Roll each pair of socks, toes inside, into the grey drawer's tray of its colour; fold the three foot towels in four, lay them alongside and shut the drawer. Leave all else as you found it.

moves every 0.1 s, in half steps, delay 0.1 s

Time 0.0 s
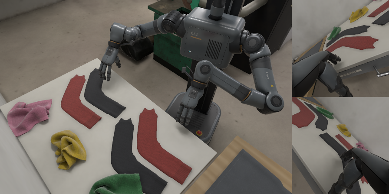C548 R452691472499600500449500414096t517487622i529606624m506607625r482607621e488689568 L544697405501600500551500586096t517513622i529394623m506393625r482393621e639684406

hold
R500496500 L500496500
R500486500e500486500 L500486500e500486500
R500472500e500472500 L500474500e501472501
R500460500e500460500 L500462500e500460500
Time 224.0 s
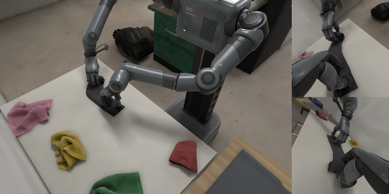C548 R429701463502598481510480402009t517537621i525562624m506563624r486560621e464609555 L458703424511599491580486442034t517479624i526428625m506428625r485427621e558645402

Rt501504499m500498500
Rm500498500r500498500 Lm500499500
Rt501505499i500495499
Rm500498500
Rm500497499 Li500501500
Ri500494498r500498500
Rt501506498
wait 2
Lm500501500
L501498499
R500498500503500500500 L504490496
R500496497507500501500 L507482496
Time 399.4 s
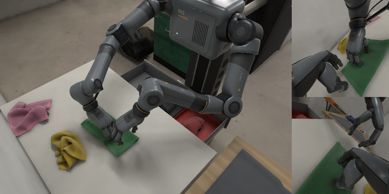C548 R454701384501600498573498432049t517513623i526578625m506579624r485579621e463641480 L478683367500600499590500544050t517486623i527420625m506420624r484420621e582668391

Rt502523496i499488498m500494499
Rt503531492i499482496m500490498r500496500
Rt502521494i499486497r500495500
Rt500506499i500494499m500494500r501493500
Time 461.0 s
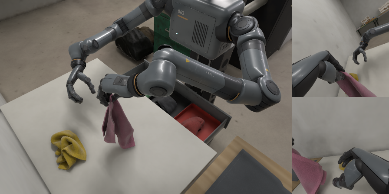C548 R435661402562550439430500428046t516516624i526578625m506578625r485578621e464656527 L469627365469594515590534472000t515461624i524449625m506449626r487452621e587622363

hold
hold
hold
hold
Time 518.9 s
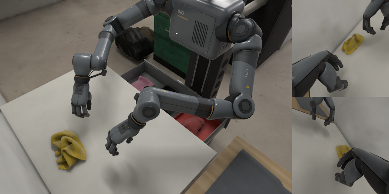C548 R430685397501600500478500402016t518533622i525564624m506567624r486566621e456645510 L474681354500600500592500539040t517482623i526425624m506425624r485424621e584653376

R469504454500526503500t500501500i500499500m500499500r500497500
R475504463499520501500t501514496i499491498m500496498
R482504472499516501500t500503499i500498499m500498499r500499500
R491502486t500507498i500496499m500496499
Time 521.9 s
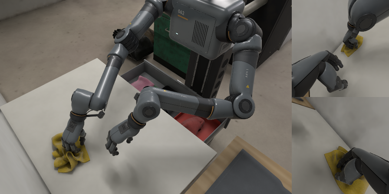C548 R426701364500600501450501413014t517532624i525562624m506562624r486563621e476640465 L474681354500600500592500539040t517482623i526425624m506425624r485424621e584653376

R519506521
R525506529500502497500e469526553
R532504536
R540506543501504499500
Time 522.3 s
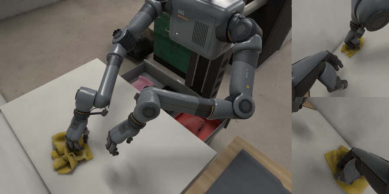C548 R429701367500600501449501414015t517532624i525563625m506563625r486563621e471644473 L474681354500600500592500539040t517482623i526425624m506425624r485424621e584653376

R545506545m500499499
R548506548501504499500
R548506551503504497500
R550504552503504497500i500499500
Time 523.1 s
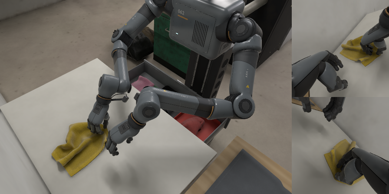C548 R449701387501600500445501417014t517532624i525562625m506562624r486563621e466657498 L474681354500600500592500539040t517482623i526425624m506425624r485424621e584653376

R541504544503504500500e501512540
R537502540
R534502534501502499500
R526502527
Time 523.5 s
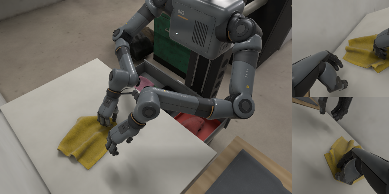C548 R457701396500600501443501418014t517532624i525562624m506562624r486563621e467660507 L474681354500600500592500539040t517482623i526425624m506425624r485424621e584653376

R518502519501502499500i500501501
R509502511
hold
hold
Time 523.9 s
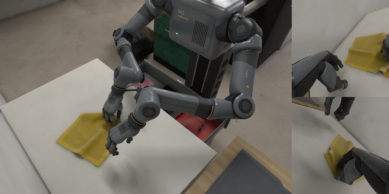C548 R461701400501600501442501419014t517532624i525563625m506562624r486563621e468662510 L474681354500600500592500539040t517482623i526425624m506425624r485424621e584653376

hold
R499494501t500498500i500501500m500502500r500501500 L502500504500502500500
R497484503500498500500t500497500i500502500r500502500 L505502510500506500500
R496472504499496501500t500496500i500504500m500504500r500504500 L508504515500508500500
R496464504499496501500t500498500i500502500m500502500r500502500 L509504520500508500500
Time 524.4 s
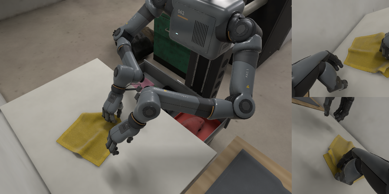C548 R461700400501600501442502418017t517530624i525563625m506563624r486563621e467661511 L475681355500600500593500537040t517482623i526425624m506425624r485424621e585653376

R495466506499494501500t500496500i500504500m500504500r500504500 L512504522500510500500
R493470507499494501500t500498500i500501500m500502500r500502500 L512504525500512500500i500499500m500499500
R486476512500490500500t500496500i500504500m500504500r500504500 L514506526500512500500
R481480518500484500500t500498500i500501500m500501500r500501500 L512506528500512500500
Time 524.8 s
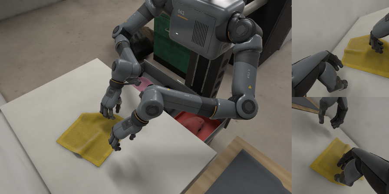C548 R460693402500600500446500416024t517527624i525567625m506567624r486567621e465659512 L477682360500600500595500530040t517482623i526425624m506425624r485424621e588654376

R468482525500480500500t500496500i500504500m500504500r500504499 L514508529500512500500
R459484533500474500500t500498500i500501500m500501500r500501499 L515506531500514500500
R449484540500468500500t500496500i500504500m500504500r500504500 L515506531501514499500
R443486543500466500500t500499500i500501500m500501500r500501500 L514506529501514499500t500501500r500499500
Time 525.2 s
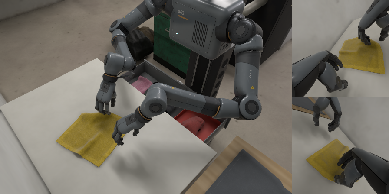C548 R454689407500600500459500409030t517523624i526570625m506570624r485570621e461654519 L480683366499600500598501521041t517482623i526424624m506424624r485424621e592655377

R439486545500464500500t500496500i500504500m500504500r500504500 L512506525500512500500
R438488546500464497500t500498500i500501500m500501500r500501500 L512506525500512500500
R441488543499466499500t500496500i500504500m500504500r500504500 L511506524500510500500
R446492540500468500500t500498500i500501500m500501500r500501500 L509504519500510500500
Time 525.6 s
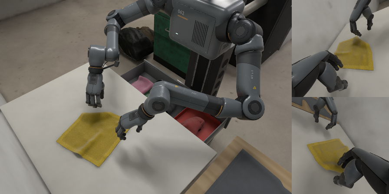C548 R441686416500600500485500401036t516520624i526573625m506573624r485573621e457645529 L483685372500600500599500511042t517482623i526424624m506424624r485423621e595656377

R454494534500472500500t500497500i500503500m500503500r500503500 L508504515500508500500
R464496527500478500500 L507504512500506500500
R481498515501488501500
R495500506
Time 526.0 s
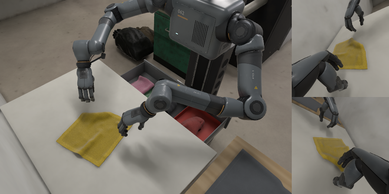C548 R431684424500600499506499400042t516518624i526576625m506576625r485576621e455639533 L484686375500600500600500505042t517483623i526424624m506424624r485423621e597656378

hold
R500502500501500499500
hold
hold
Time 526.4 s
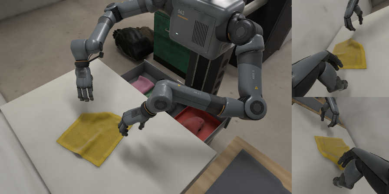C548 R430684424500600500508500400043t516517624i526576625m506576625r485576621e455638533 L485686376500600500600500505042t517483623i526424624m506424624r485423621e597656378

R508500494500506500500 L501498493500502500500
R518498489500512500500 L501498484500504500500i500499500m500499500
R525498485500516500500 L501498479500506500500
R526500481499520501500i500501500m500501500r500501500 L501498473500508500500
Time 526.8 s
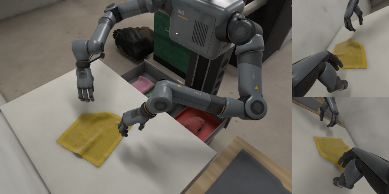C548 R432684423500600500503500400043t516517624i526576625m506576625r485576621e455639533 L485686374500600500600500503042t517483623i526424624m506424624r485423621e597656377

R530502479500524500500 L500498470500510500500
R535502478500526500500t500499500 L500498467500510500500t500501500i500499500r500499500
R539500473500528500500 L502498466500510500500
R540500472500530500500i500501500m500501500r500501500e506522479 L502498463500510500500
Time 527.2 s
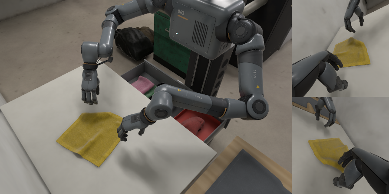C548 R438685419500600500486500401044t516517624i526577625m506577625r485577621e456642531 L485685368500600500600500496043t517483623i526423624m506423624r485423621e596653375

R541502470500532500500e506524473 L502498463500512500500
R541500470500534500500 L502498463500512500500t500501500m500499500
R540502472500534500500 L502500463500510500500
R540502472500532500500t501499500 L502498463500510500500
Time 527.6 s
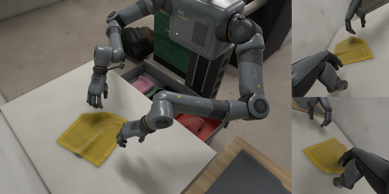C548 R447685413500600500463500407045t516516624i526578625m506578625r485578621e458648526 L485685360500600500599500488044t517483623i526423624m506423624r485423621e595650373

R537502472500532500500 L502498466500510500500
R536502473500532500500 L502498469500510500500t500501500i500499500r500499500
R535502475499530501500t500499500 L501498473500508500500
R533504476500530503500 L501498476500508500500
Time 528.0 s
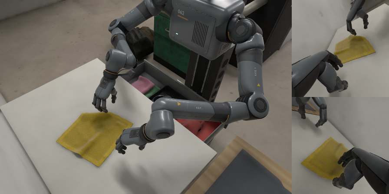C548 R455686407501600500441500419046t517516624i526578625m506578625r485578621e461654516 L485685352500600500598500480045t517484623i526423624m506422624r485422621e593648372

R533510476501532501500 L499498480
R535512475500534500500 L501500484500504500500
R536512473499536501500 L501500490
R536514473499538501500e528512441 L500498497500502500500
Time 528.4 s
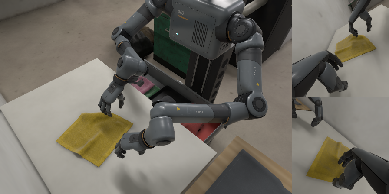C548 R462687401500600500423500436047t517515624i526578625m506578625r485578621e466659506 L485685348500600500597500476046t517485623i526422624m506422624r485422621e591646371

R533516473500536500500
R532518475501534501500 L500500500
R528520479500530503500
R525518482499526501500
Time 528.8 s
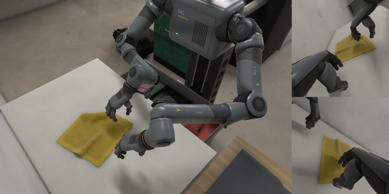C548 R470691396499600500408499460047t517515624i526578625m506578625r485578621e473662493 L485684347500600500597500475046t517485623i526422624m506422624r485422621e590646371

R518516487499520501500
R514516491500512500500
R507514496500506500500
R501514499
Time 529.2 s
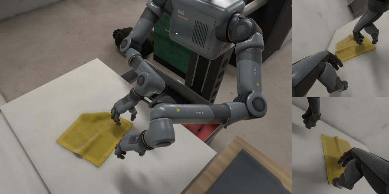C548 R474695392498600499403498474047t517515624i526578625m506578625r485578621e478664487 L485685347500600500597500475046t517485623i526422624m506422624r485422621e590646371

R499516501
R499516501
R500516500
R500514500
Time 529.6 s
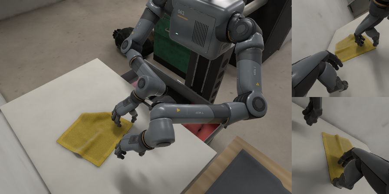C548 R474698392498600499403498475047t517515624i526578625m506578625r485578621e479665487 L485685347500600500597500475046t517485623i526422624m506422624r485422621e590646371

R500512500
R500512500
R501510501
R501506501
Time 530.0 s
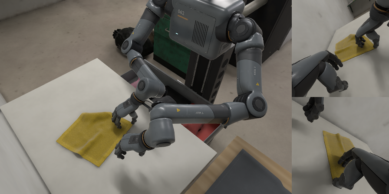C548 R474701392498600499403498475047t517515624i526578625m506578625r485578621e480665487 L485685347500600500597500475046t517485623i526422624m506422624r485422621e590646371

R500504500
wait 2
R500502500
R500504500t500502500i500498500m500498500r500498500
Rt500509499i500494499r501494500
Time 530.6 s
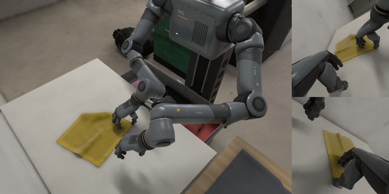C548 R474702392498600499403498475047t517515624i526578625m506578624r485578621e480665488 L485685347500600500597500475046t517485623i526422624m506422624r485422621e590646371

R500504500t501519497i499489498m500495499
Rt502523495i499487498m500493499r500495500
Rt501514497i499492499r500496500
Rt500504500r500496500
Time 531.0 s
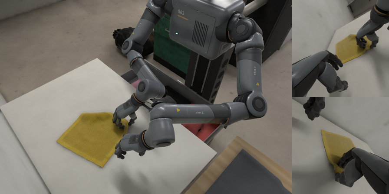C548 R474702392498600499403498475019t518534621i525567623m506572624r485572621e480665488 L485685347500600500597500475046t517485623i526422624m506422624r485422621e590646371

Rt499495501i500501500r500498500
Rt499489503i500505501m500502501r500502500
Rt499486502i501508501m500503501r500505500
Rt499487502m500504501
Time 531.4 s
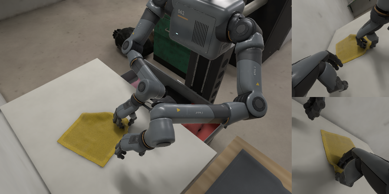C548 R474702392498600499403498475023t517530622i525568624m506571624r485570621e480665488 L485685347500600500597500475046t517485623i526422624m506422624r485422621e590646371

Rt500490501i501506501
Rt500495501i500502501m500500501r500498500
Rt500500501i500501501m500501501r500498500
Rt501512499i500495500m500498500r500495500
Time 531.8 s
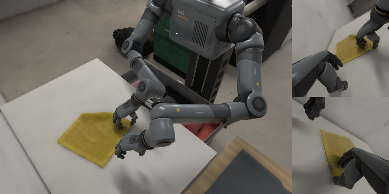C548 R474702392498600499403498475037t517520623i526573625m506573624r485573621e480665488 L485684347500600500597500475046t517485623i526422624m506422624r485422621e590646371

Rt502521496i499490498m500495499
Rt502526493i499486497m500493498r500496500
Rt502520493i499488496m500492498r500496500
Rt501512496i499492498m500494499r500495500
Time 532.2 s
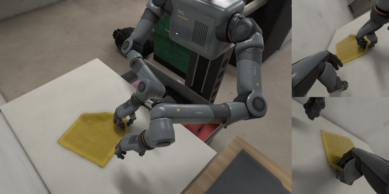C548 R474702392498600499403498475008t518541619i525563623m506567623r486568621e480665488 L485685347500600500597500475046t517485623i526422624m506422624r485422621e590646371

Rt500506499r500495500
Rt500507498i499494499m500496500
Rt501509497i499491498m500495499r500497500
Rt501510496m500494499r500497500
Rt501512496i499490497
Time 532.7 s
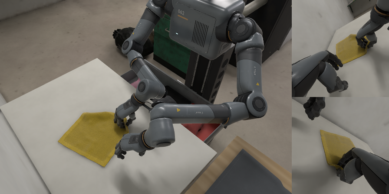C548 R474702392498600499403498475003t518543620i525562623m506563623r486562621e480665488 L485685347500600500597500475046t517485623i526422624m506422624r485422621e590646371

Rt501513495i499489497m500494499r500498500
Rm500494498r500498500
Rt501513494i499488496r500498500
Rt501514494i499487496m500493498r500498500
hold
Rr500499500
Rt501515494r500499500
Ri499487495r500498500
Rt501516493i499486495m500493497
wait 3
R501496501501498499500
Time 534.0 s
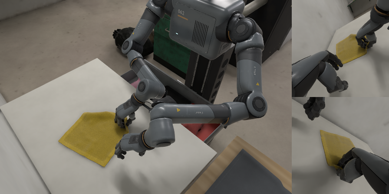C548 R474702392498600499403498475002t518543621i525561624m506561624r487556621e480665488 L485685347500600500597500475046t517485623i526422624m506422624r485422621e590646371

R500490503501496499500
R502486504500494497500
R503484506500492497500
R502488510501488499500e484494515
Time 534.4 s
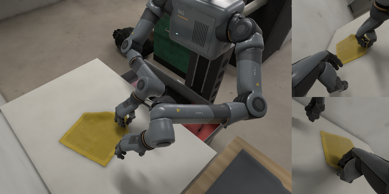C548 R474700393500600500404500472002t518543621i525562624m506561624r487556621e479665488 L485685347500600500597500475046t517485623i526422624m506422624r485422621e590646371

R498494517500486500500
R494496527500482500500
R491496536500480500500
R486496542499476499500
